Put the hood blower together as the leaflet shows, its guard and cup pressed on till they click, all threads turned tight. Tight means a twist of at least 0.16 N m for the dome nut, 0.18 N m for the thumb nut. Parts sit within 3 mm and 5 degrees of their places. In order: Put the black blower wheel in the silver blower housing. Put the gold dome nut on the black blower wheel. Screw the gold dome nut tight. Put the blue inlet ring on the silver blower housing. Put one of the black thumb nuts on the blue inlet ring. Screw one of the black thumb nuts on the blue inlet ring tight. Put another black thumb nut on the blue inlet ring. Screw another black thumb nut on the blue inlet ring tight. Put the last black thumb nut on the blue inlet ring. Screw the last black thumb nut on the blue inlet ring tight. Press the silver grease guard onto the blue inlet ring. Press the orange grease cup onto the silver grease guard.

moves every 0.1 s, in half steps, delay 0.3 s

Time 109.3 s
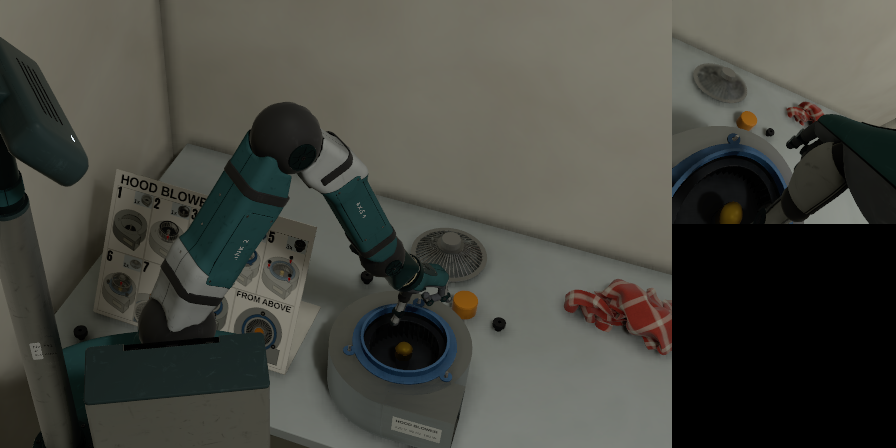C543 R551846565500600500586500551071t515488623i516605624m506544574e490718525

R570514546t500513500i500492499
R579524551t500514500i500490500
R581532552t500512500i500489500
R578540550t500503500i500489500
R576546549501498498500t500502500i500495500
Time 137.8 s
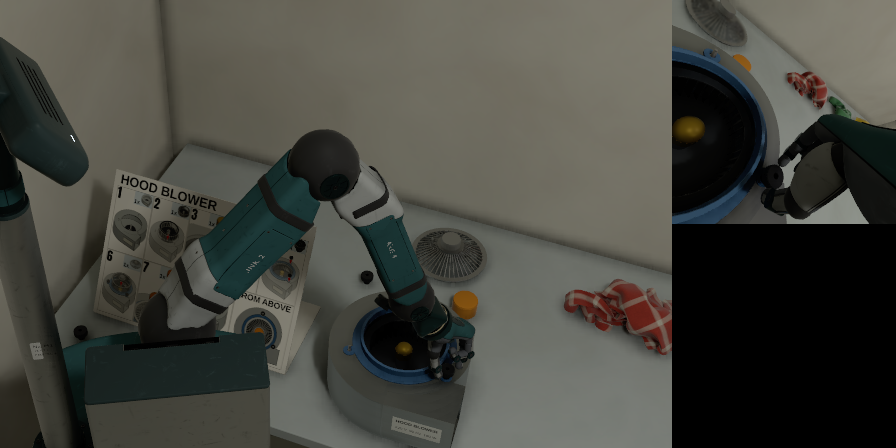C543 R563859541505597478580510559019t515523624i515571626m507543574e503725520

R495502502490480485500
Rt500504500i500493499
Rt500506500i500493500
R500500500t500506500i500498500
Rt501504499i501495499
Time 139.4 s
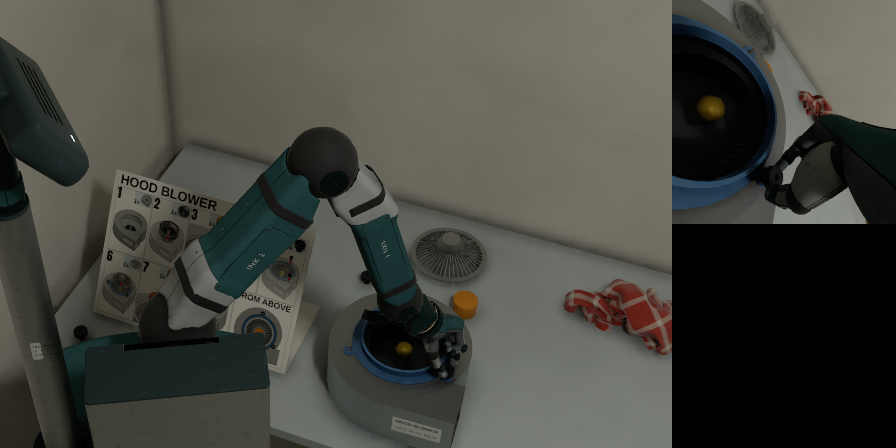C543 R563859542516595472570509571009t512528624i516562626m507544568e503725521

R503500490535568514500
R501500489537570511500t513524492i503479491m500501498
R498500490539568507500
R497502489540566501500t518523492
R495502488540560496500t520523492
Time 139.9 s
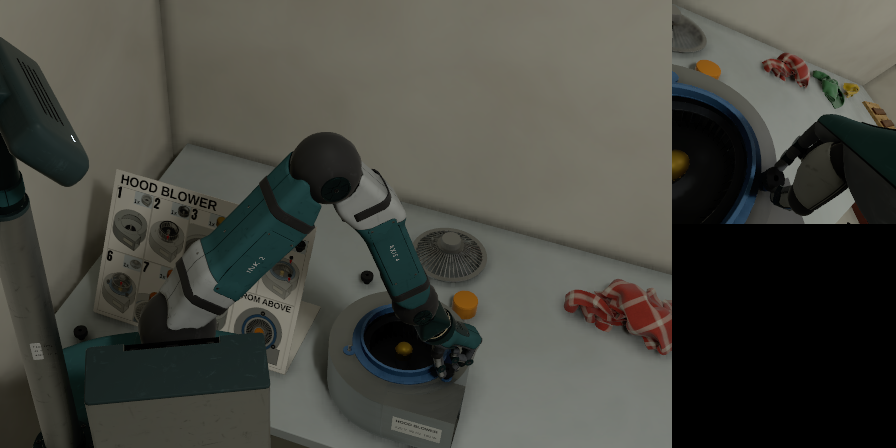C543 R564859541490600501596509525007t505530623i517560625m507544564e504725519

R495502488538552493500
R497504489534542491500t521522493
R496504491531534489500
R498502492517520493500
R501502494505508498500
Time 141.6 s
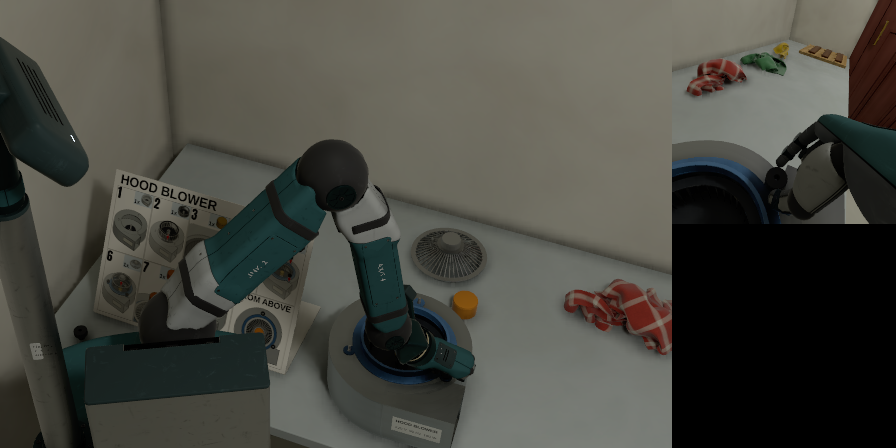C543 R563859541504591541596509472017t508524623i517570626m507544566e506726517

R500498509461434497500m500500502
R498500508462432491500m500500502
R495500509465434486500
R495500509466434482500
R494500508470440480500t501500500
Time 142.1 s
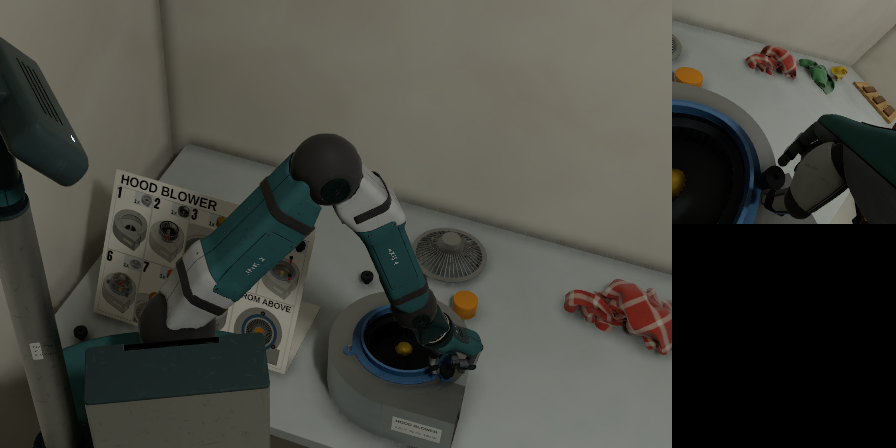C543 R563859541489599503597510522020t514522624i515571626m506543573e504725518

R493502505474446477500
R492502502478456477500
R494502503483466477500t500504500i500494500
R496502503491480486500
R497500501497494496500t500504500i500494500
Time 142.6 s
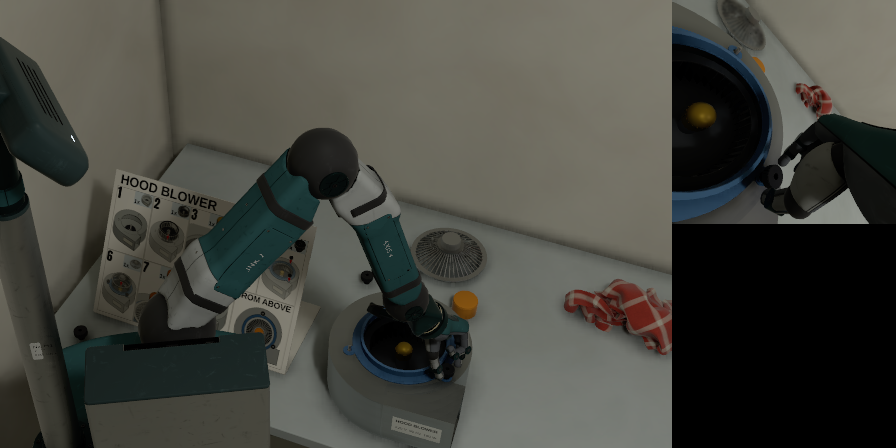C543 R563859542515595472571509570020t515522624i515571626m506543574e503725521

Rt500504500i500494500
R500500500t500504500i500494500
Ri500499499
Rt500503499i501494498
Rt501512496i502485495m500500497
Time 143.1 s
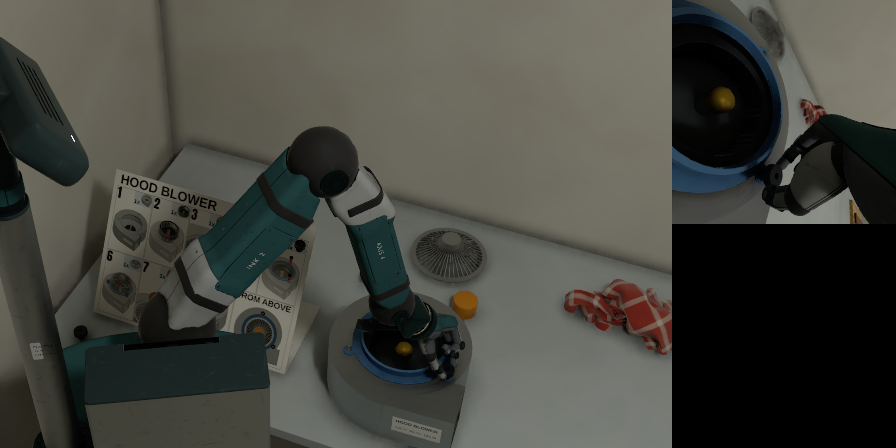C543 R563859542530590468559509580012t515527624i515565626m506543574e503725522

Rt502520493i504477492
Rt502522493i504476491m500500497
Rt502522493m500500497
Rm500500497
R498500499501502503500m500500497
R501500498506514510500m500500497
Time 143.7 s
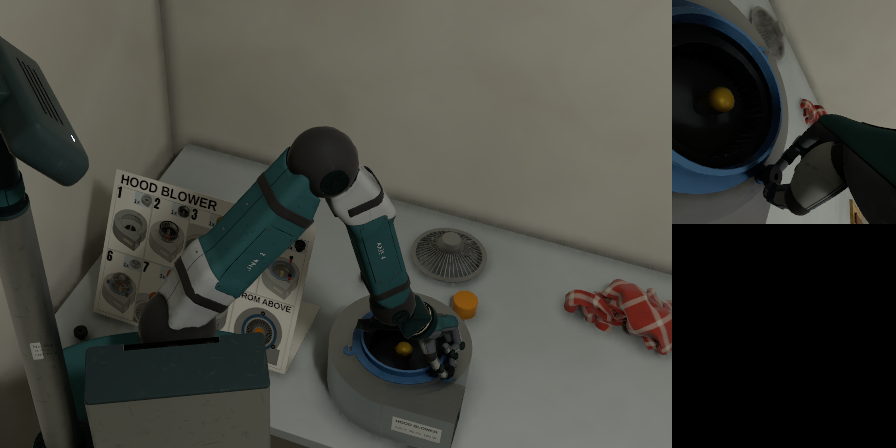C543 R563859542530590468559509580009t515529624i516562625m506544571e503725522

R504500497515528519500
R506498497522542523500t503522493m500500497
R507498495525550525500
R506498492529558522500t507522493m500500497
R506500489533564520500
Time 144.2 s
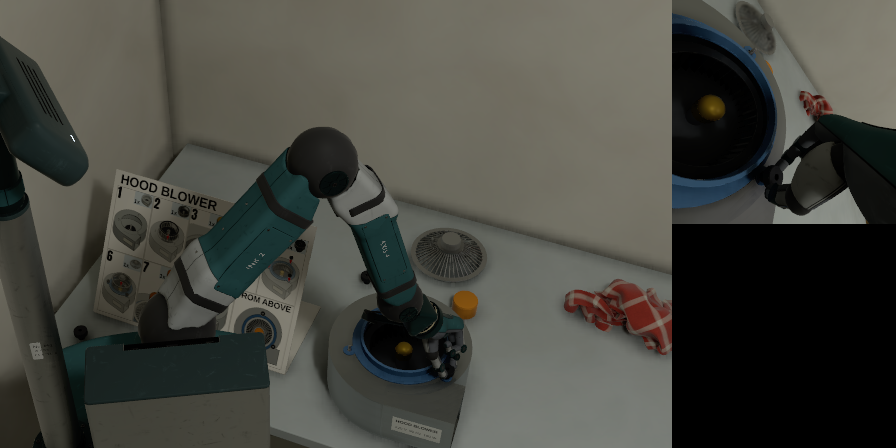C543 R563859542516595472570509571009t513529624i516562625m506544567e503725521

R504500488535566516500
R502502488537568511500t513522493m500501498
R500504487540568505500
R497504489540566501500t516521493i502479491
R494506490540560496500
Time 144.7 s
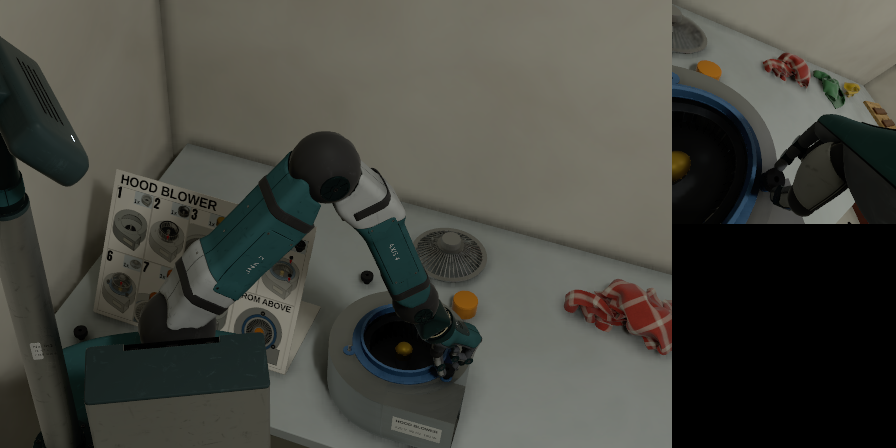C543 R563858542490599501596510525007t507530623i517561625m506544564e503725519

R493506492538552493500t520520494i503480492
R492508494535542489500t513517495i504478491
R494508494531534489500
R496508495519520494500
hold
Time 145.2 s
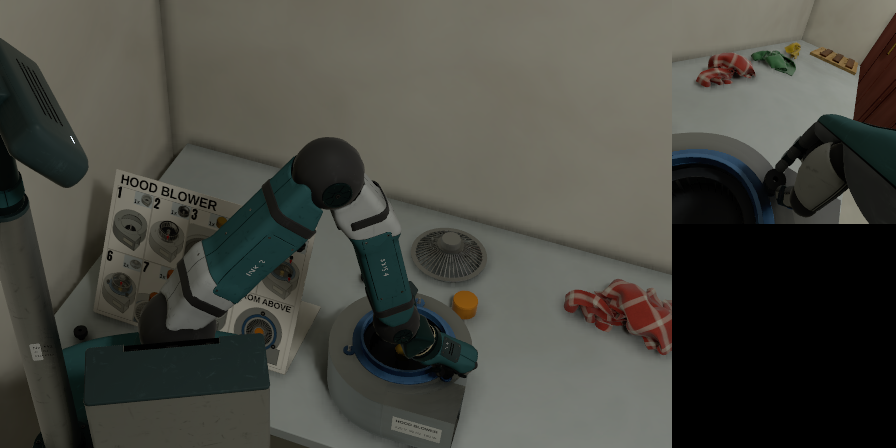C543 R563858541503592540596509474004t502534621i515561625m506545562e505725516

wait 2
Rt515511498i503480492m500500501
Rt514502502i501491497m500500502
Rt512491504i499505499m500499507
R498506499497498501500t512488505i499509500m500499510
R502504501486488504500t514487504i499509500
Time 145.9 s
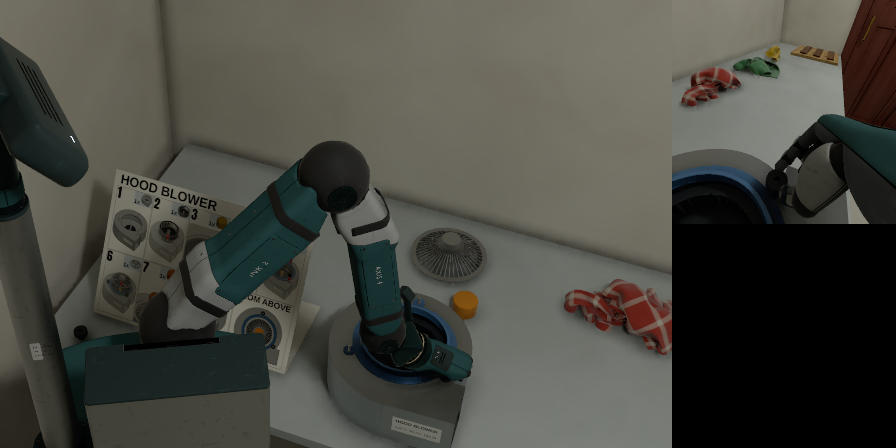C543 R563858541512586549593508464002t500536619i516561625m506545563e507727517

R505498503476474507500t511490502m500500505
R506496506468462508500t505496501i500502500
R505496507464454508500t501500500i500499500
R503498506460446506500m500500501
R502498508461438502500
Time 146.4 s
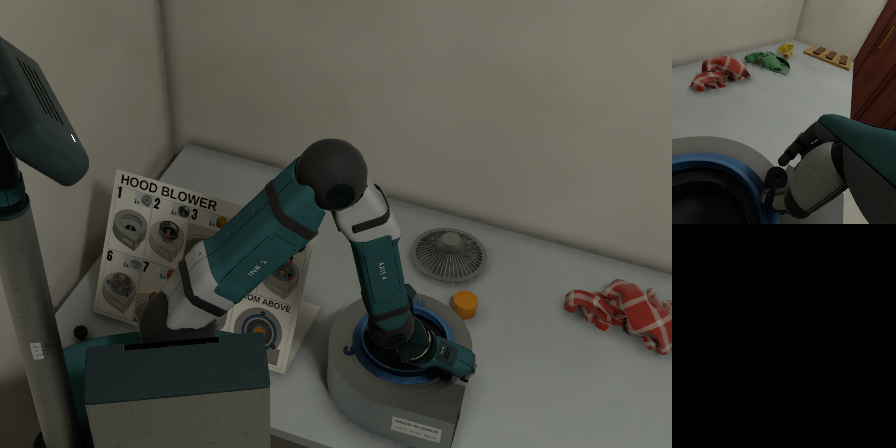C543 R563859541502592539597508476021t516521625i515572625m507544573e506726517

R502498510461434497500t499501500
R499498511462432491500
R495500509465432486500
R494500508466434482500
R493500505470442480500
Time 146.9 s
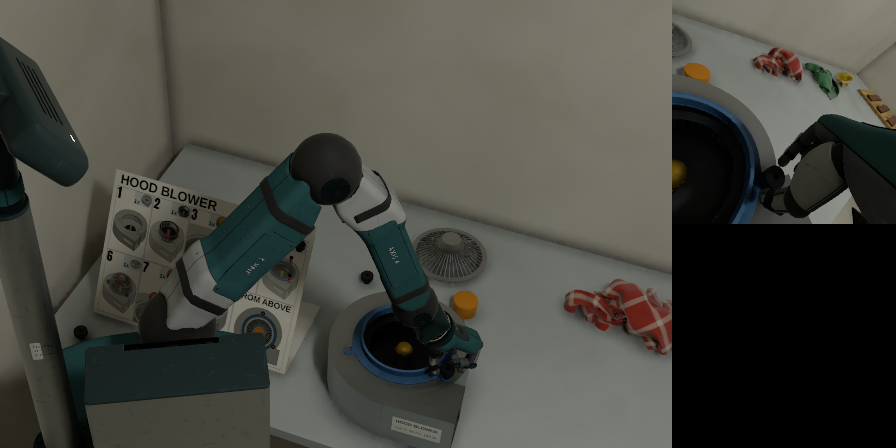C543 R563859541490599498596510528020t515522624i515571625m507543574e504725518

R493502505474448477500
R493502505478456477500
R494502503483464477500t500505500i500495500
R497502501490480485500
Rt500505500i500495500
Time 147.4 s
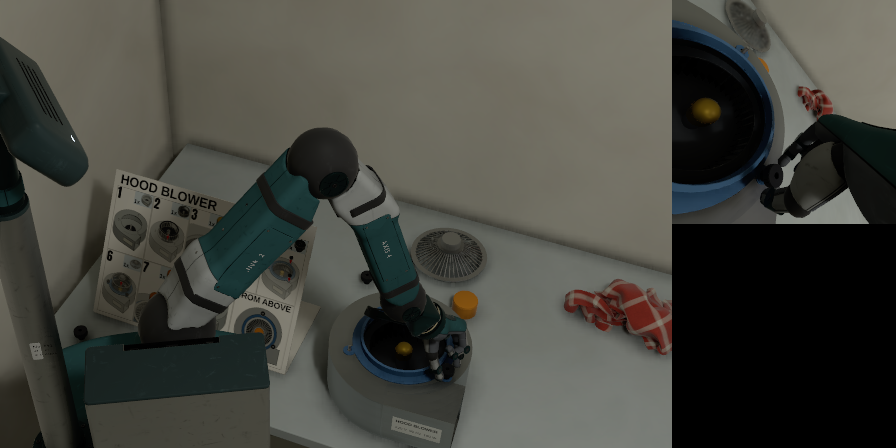C543 R563859541518594471568509573019t515523625i515571625m507543574e503725521

Rt500505500i500495500
Rt500500499i500495500
Rt500499500i500494500
R499500502t500506499i500495499
Rt501516496i502487495m500500497
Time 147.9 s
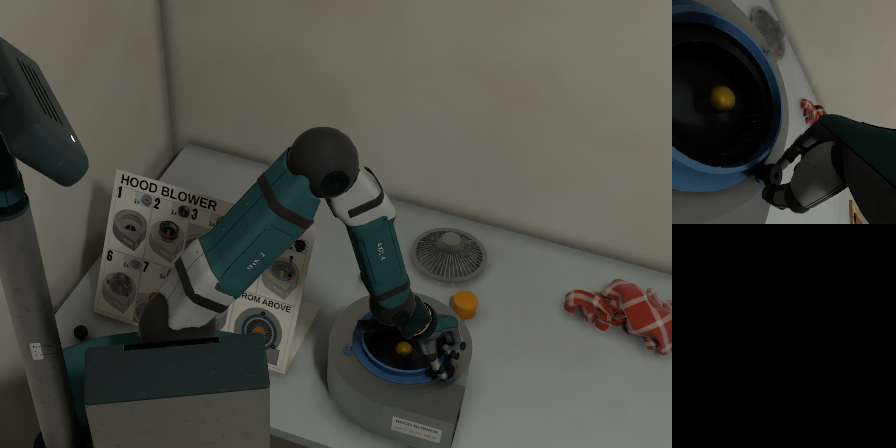C543 R563859542530590468559509580011t515528625i515565626m507543574e503725522

R498500499t502525492i503480491
Rt503525491i504478491m500500497
Rm500500497
Rm500500497
R500500500501502503500m500500497
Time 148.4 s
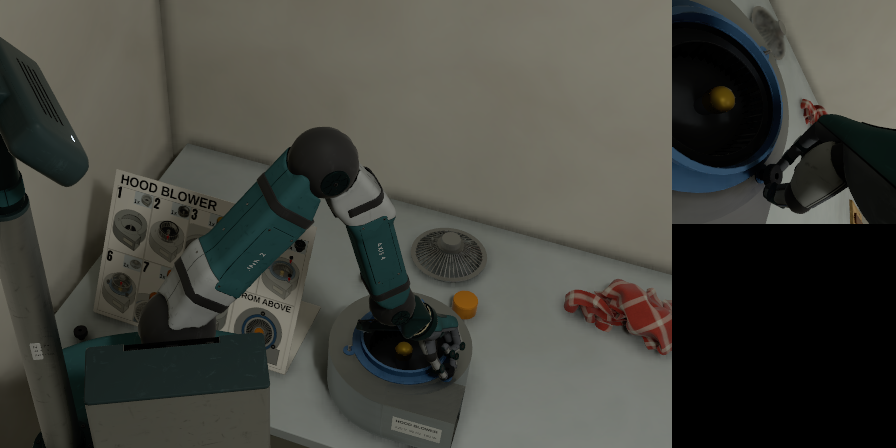C543 R563859542530590468559509580008t515529624i515562625m507544571e503725522

R502498501508514511500m500500497
R504498500515528519500
R506498497520540522500m500500497
R507496495525550525500
R507498495529558522500t506524492m500500497
R506498492533564520500
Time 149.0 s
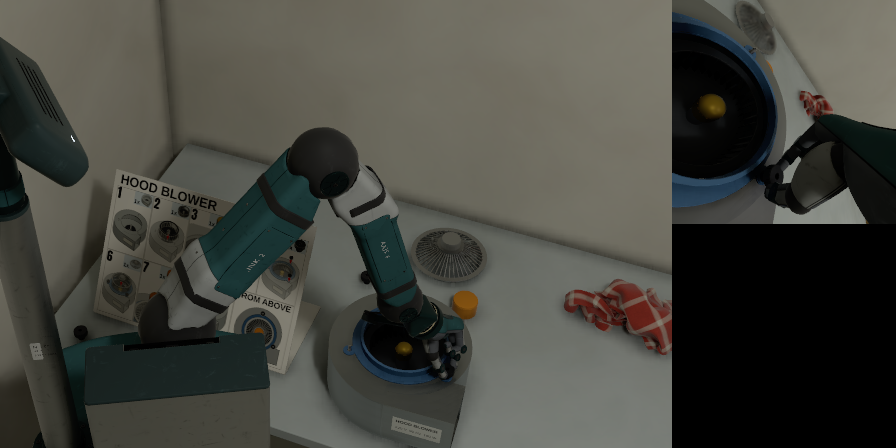C543 R563859542516594472569509571008t513529624i515562625m507544567e503725521

R506498489535568516500t511524492m500501498
R502500488536570512500
R500502487538568504500t516524493
R497502489538564500500
R496502491539558496500t518522492
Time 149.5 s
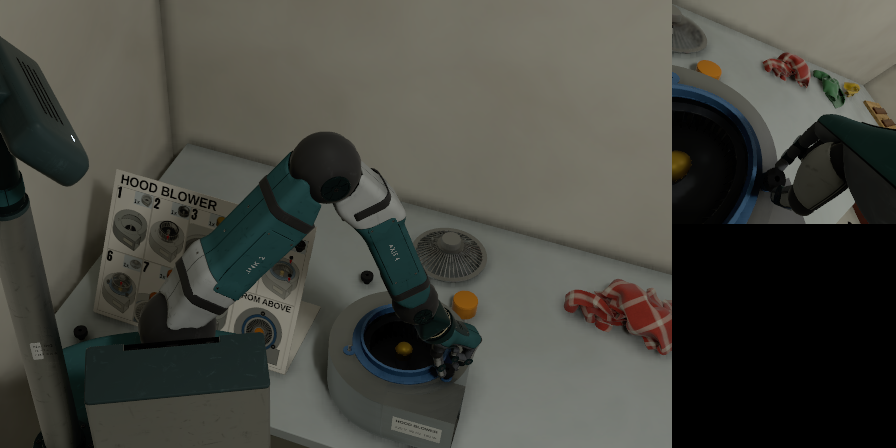C543 R563859542489599501597510524007t506530623i516561625m507544563e504725519

R495504493538552493500
R494504494534542491500t522520493
R496504495529532488500t514517495
R497504496517520493500
hold
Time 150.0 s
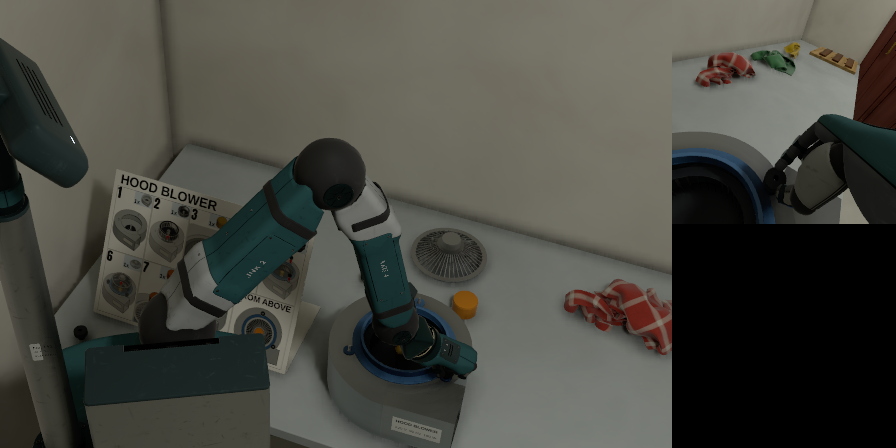C543 R563859541503591540596509474002t502536621i517561625m507545563e505726517

hold
Rt514515497
Rt512508499i501485494m500500502
Rt512496503i499499499m500499506
Rt511487504i498508500m500497509
R499502497501500498500t512486504i499509500m499499505
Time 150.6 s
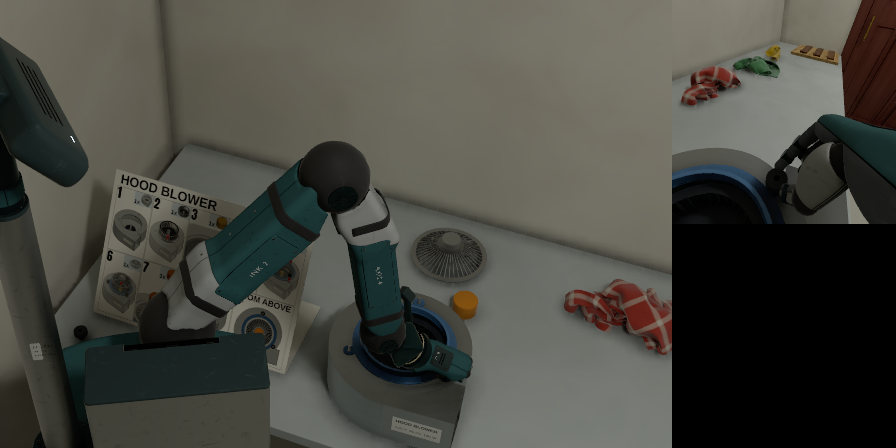C543 R563859541511586549593509464000t499538620i517562625m507545563e507727517

R502502501t511485504i499508500
Rt512491502i500504500m500500502
R501500498500500500500t506497501i500501500m500500502
Rt502501500i500499500m500500502
Rm500500502
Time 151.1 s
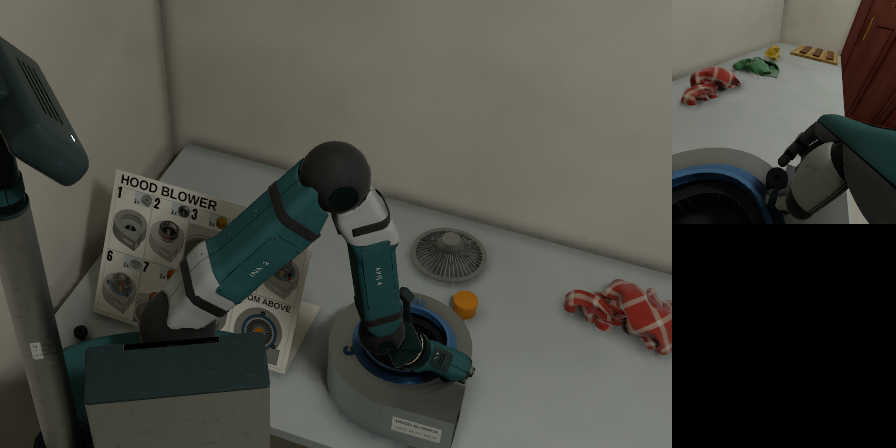C543 R563859541512586549593508463019t512523624i515572625m506543570e507728517

Rm500501502
hold
hold
R500474500
R496450503500498500500t500497500i500502500
R483446516496490500500
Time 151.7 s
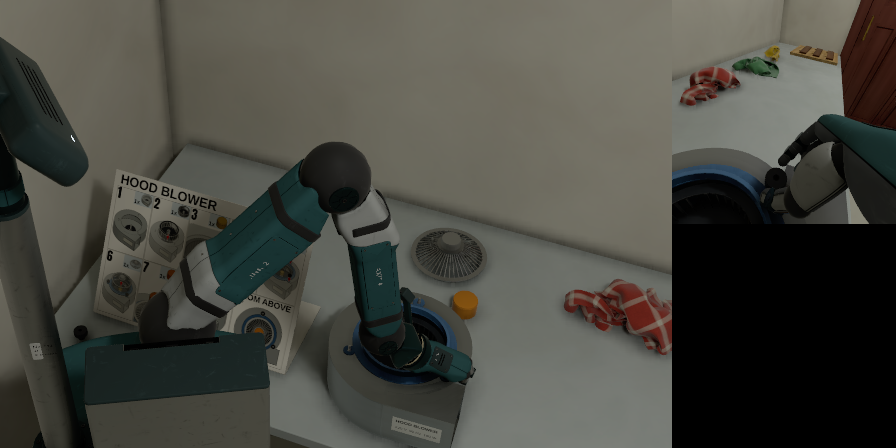C543 R563859540512586549593508463020t515522624i515571625m506543574e507728517

R470456532491480500500
R462474546488474498500t500499500
R456490554488470498500
R454496557488468496500
R452498556488468496500
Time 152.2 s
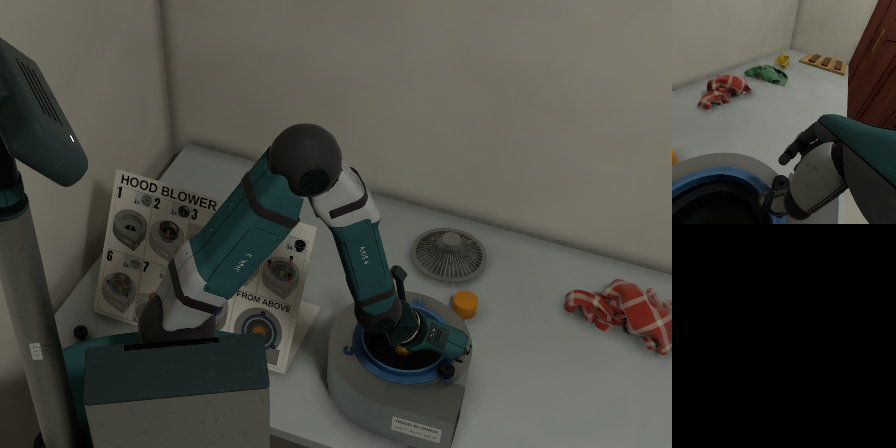C543 R559848545508588546596506472023t515520624i515573625m506544574e497720516

R456498554488468496500
R461496547488472496500
R470498536492478498500
R477500526496486500500
R487500516
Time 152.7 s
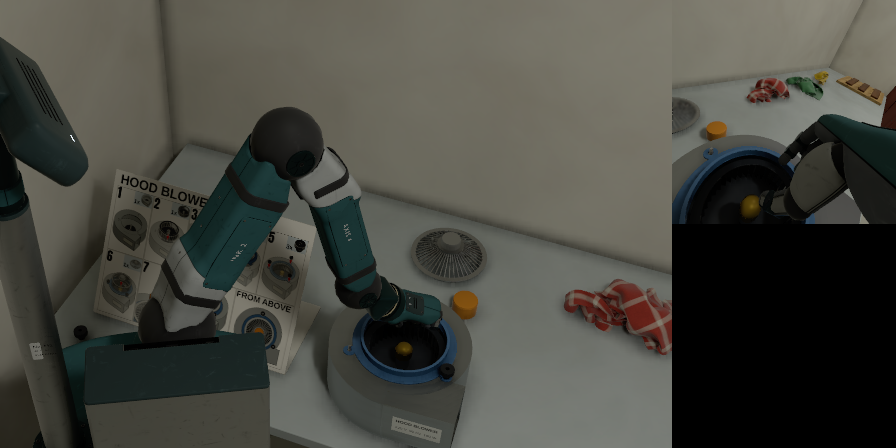C543 R546847558499593536600500502024t515520624i515573625m506544574e490717521

R494500506500498500500
hold
hold
B499500500
B492500500
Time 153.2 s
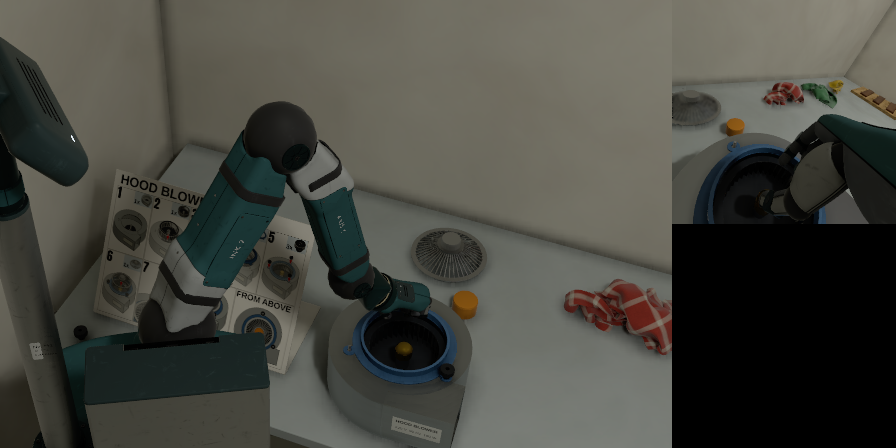C543 R542847562497595532599500511024t515520624i515573625m506544574e488716523

B480500500
R502498496 B466500500
B454500499
B446500499
B442500500
B441500500
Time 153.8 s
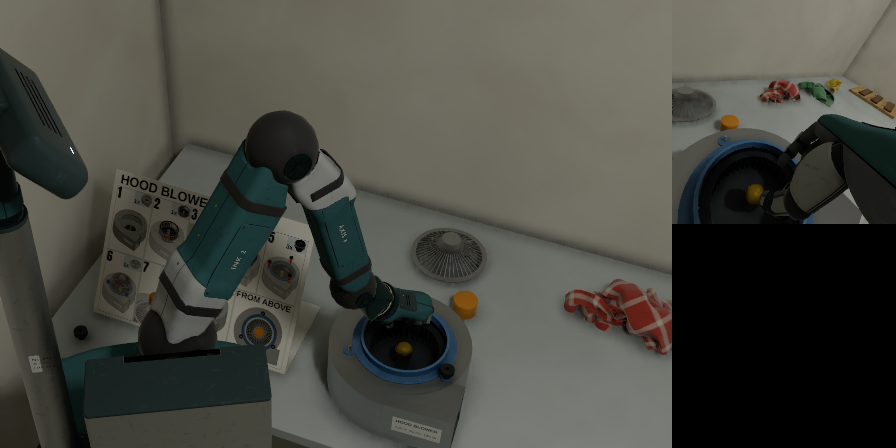C543 R544847555497595532599500511024t515520624i515573625m506544574e489716515

B445500500
B452500500
B461500500
B474500499
B489500499
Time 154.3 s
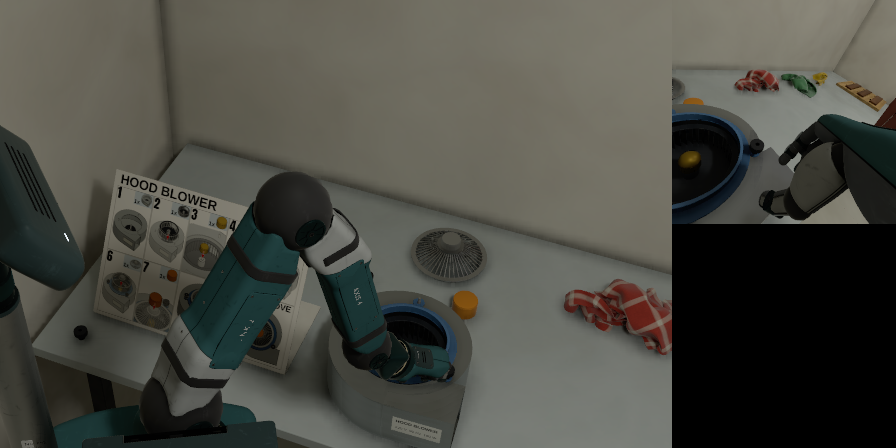C543 R548847523497594533599500511024t515520624i515573625m506544574e494716484

hold
hold
hold
hold
R497500514500496500500
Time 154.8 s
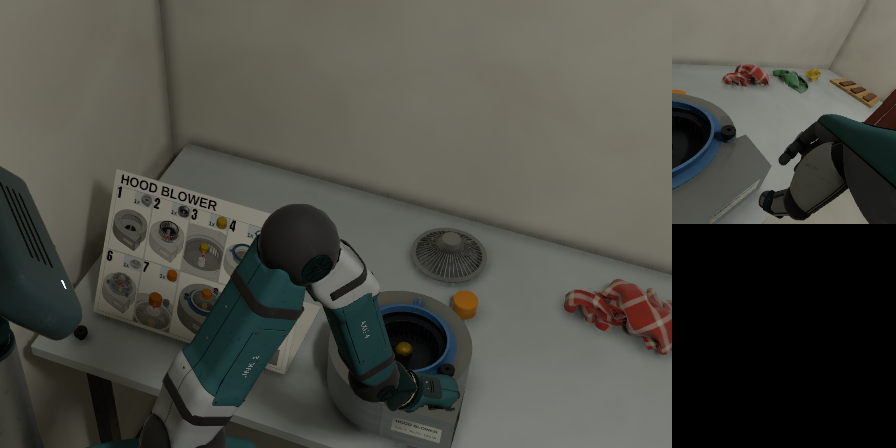C543 R550847512497594533599500510024t515520624i515573625m506544574e496716472

R493500535500492500500
R492500554500488500500
R489500573500482500500
R485500589500480500500
R482500599500480500500
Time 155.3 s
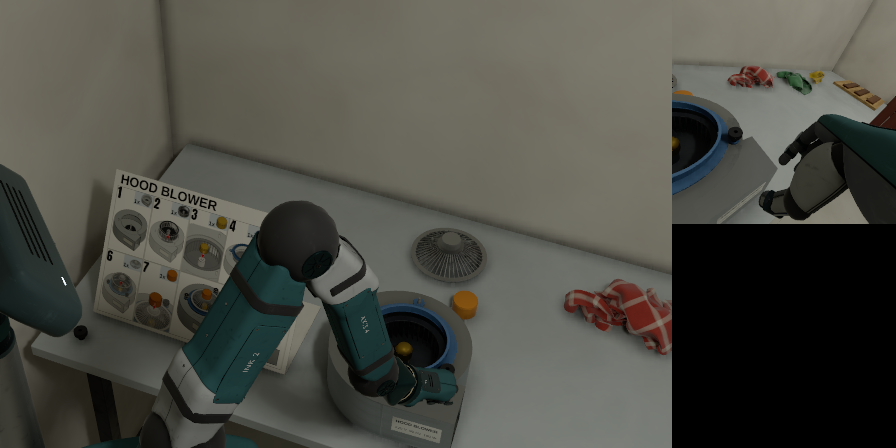C543 R549847515496594532599500514024t515520624i515573625m506544574e496717474

R479500604500480500500
R481498605502480501500
R481498605500480500500
R479500604501482498500
R479500604503484499500
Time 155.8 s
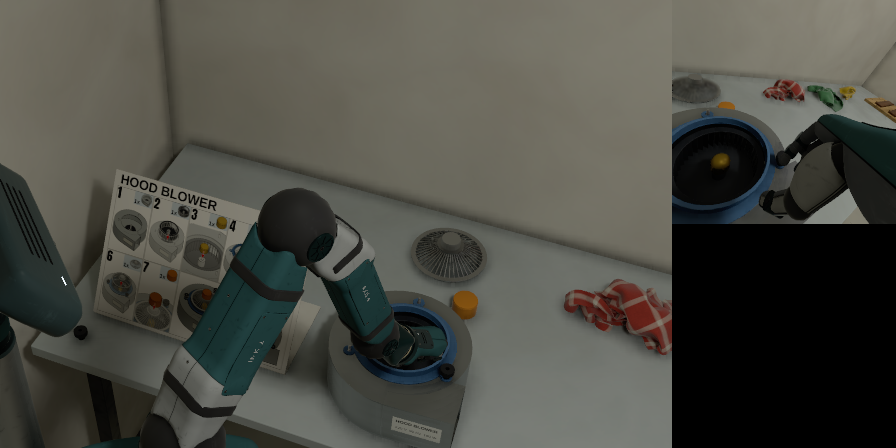C543 R546847539490595531595500532024t515520624i515573625m506544574e495720484

R479498604502484501500
R479498604500484500500
R479500604500484500500
R479500604503486499500
R482498603503488499500
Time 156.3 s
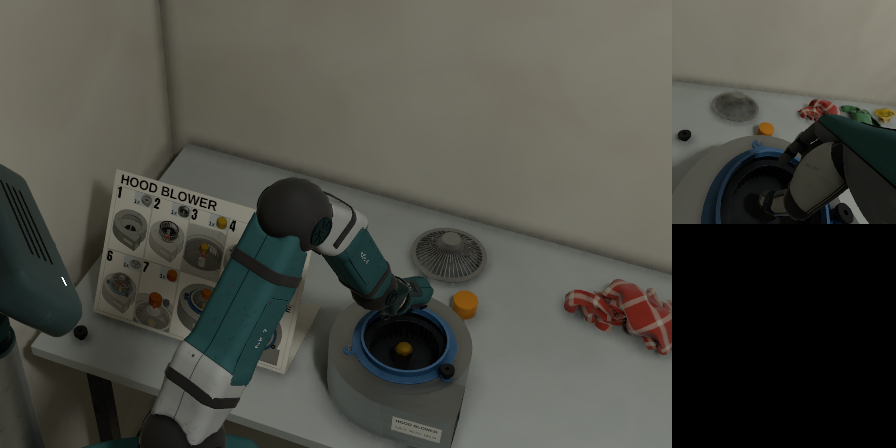C543 R541847564485595529589500546024t515520624i515573625m506544574e494726496

R482498603502488501500
R481500601502488501500
R481504601503490499500
R482512599503490499500
R485534589500492500500
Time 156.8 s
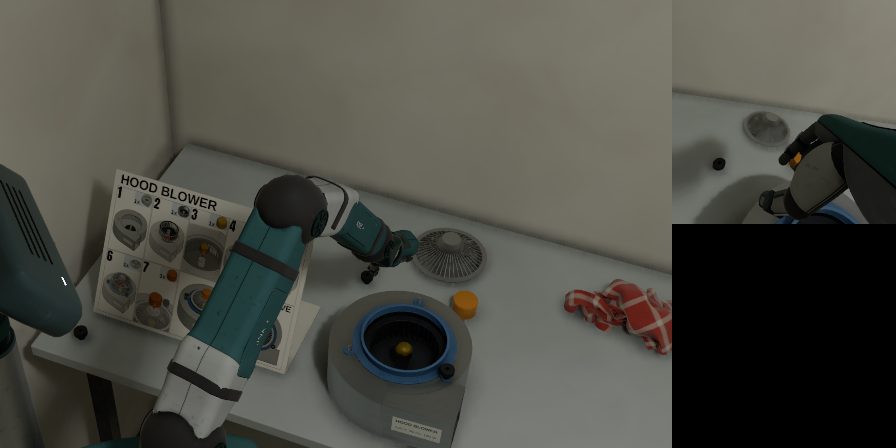C543 R536847596481595526581501558024t515520624i515573625m506544574e492736508

R487558572500494500500
R491580547503496499500
R497588523
R501576507
R502558501
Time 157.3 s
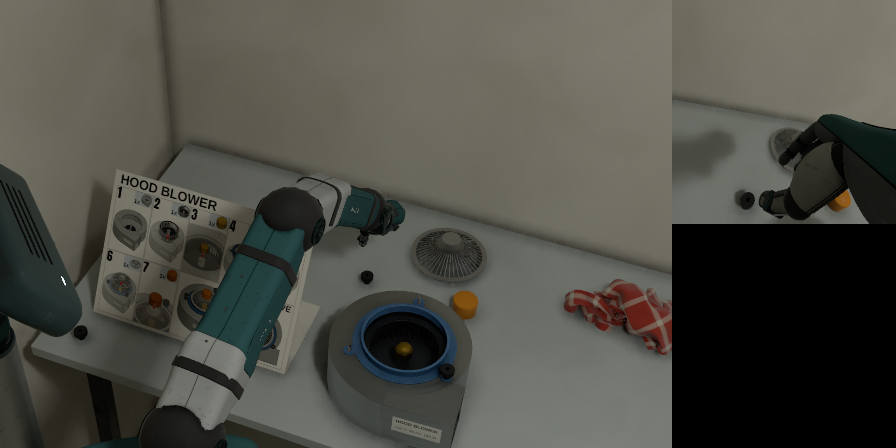C543 R531854620478595524576501566024t515520624i515573625m506544574e492754521

R501530498
hold
R501500498
hold
hold
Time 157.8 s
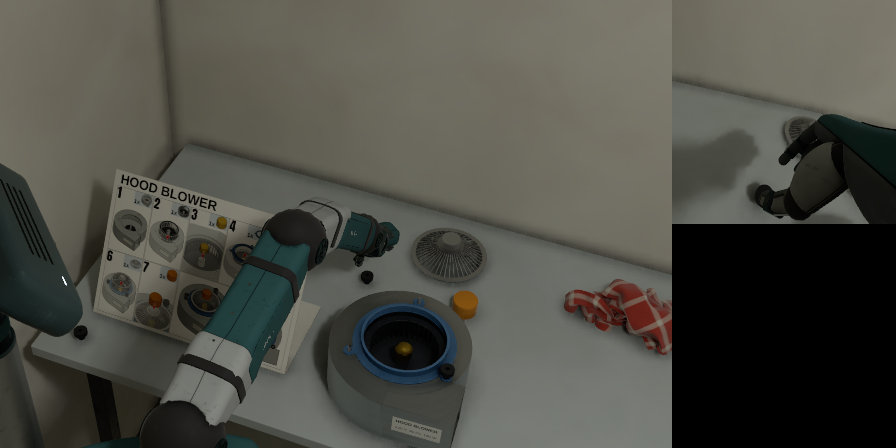C543 R530872624478594525575500566024t515520624i515573625m506544574e493768526

hold
R502518501
R503536504
R501544503
R501544503
R500536500
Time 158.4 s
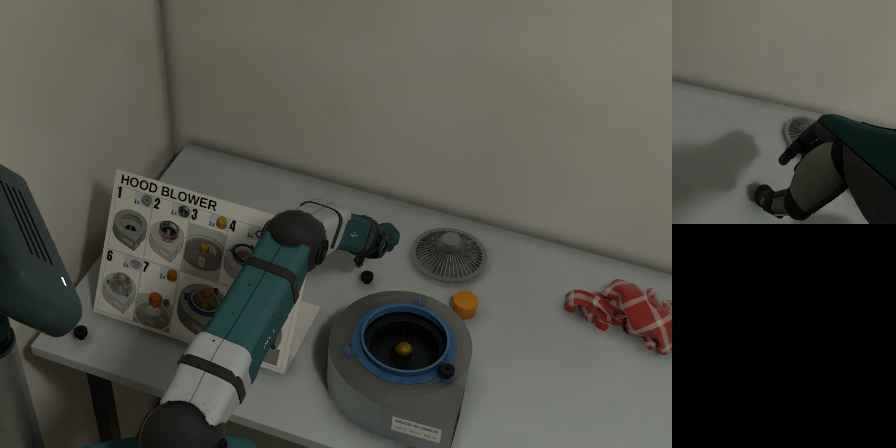C543 R530873624478594525575500566024t515520624i515573625m506544574e493770527

R500528500
R500522500
R500518500
R501512498
hold
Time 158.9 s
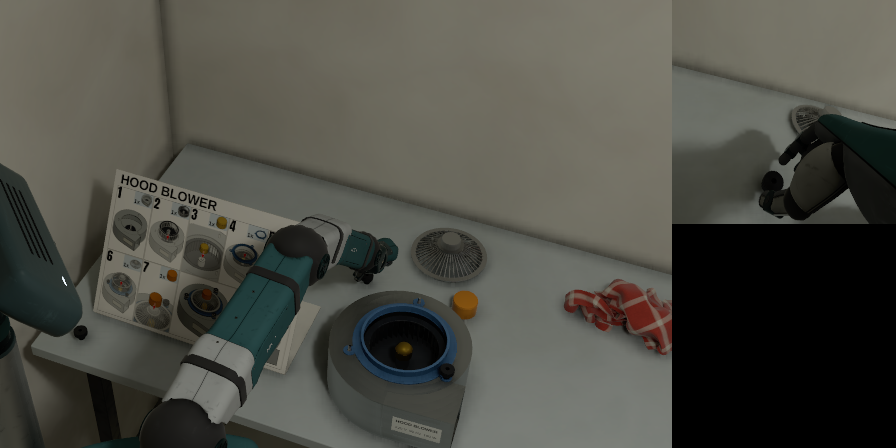C543 R531884624478594525575500566024t515520624i515573625m506544574e494779528

R500500500
Rt500505500i500495500
hold
Rt500505500i500495500
R500498500t500504500i500495500
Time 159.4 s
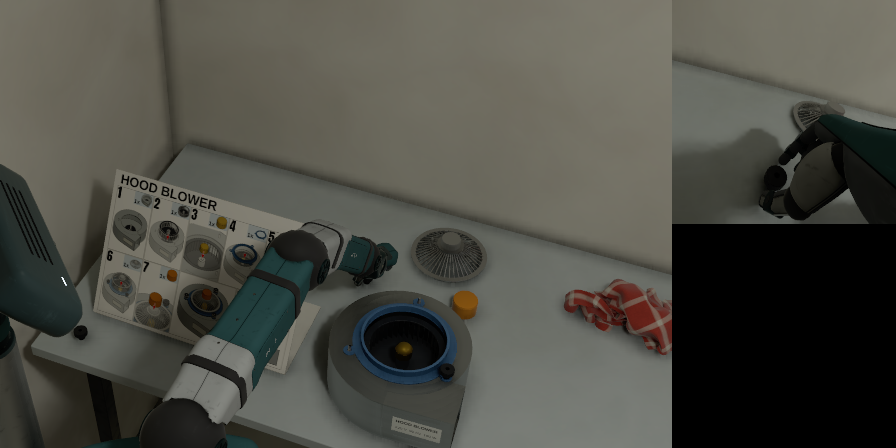C543 R531886624478594525575500566024t515520624i515573625m506544574e494781528

Rt500504500i500495500
Rt500504500i500495500
Rt500504500i500495500
Rt500502499i500497499
Rt500508498i501492497m500500498
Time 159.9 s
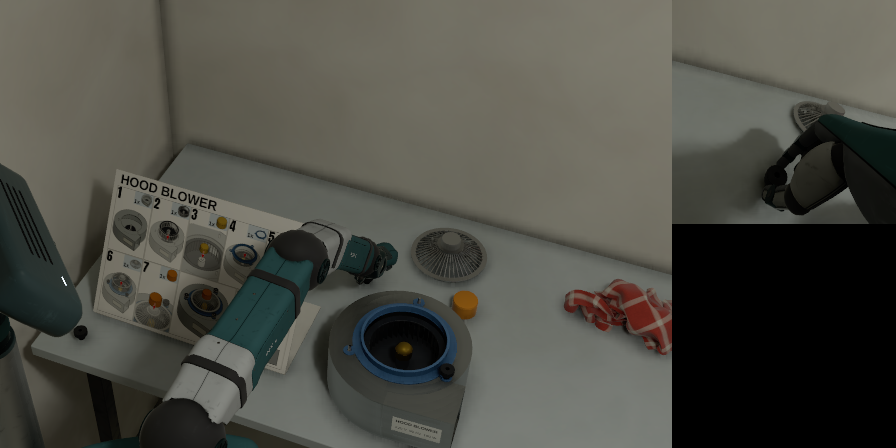C543 R531886624478594525575500566013t515527624i516566626m506544574e494781528

Rt501514496i502487495m500500497
Rt501516496i502486496m500500497
R500500500m500500497
Rt502515496m500500497
Rm500500497
